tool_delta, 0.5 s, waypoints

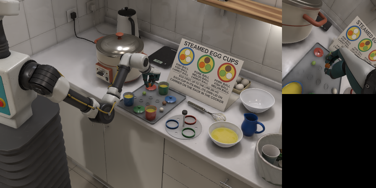R 48 1136 1646, 0 100 0, 60 0 80, 13, tips 15 32 124, 24 60 125, 6 60 125, -10 41 57, -22 41 51. Base. Camera 1236, 0 59 81, 100 0 0

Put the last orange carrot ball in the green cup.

R479545500500499542487t501514496i498493498m500493497r500501500l500500500 B500500500
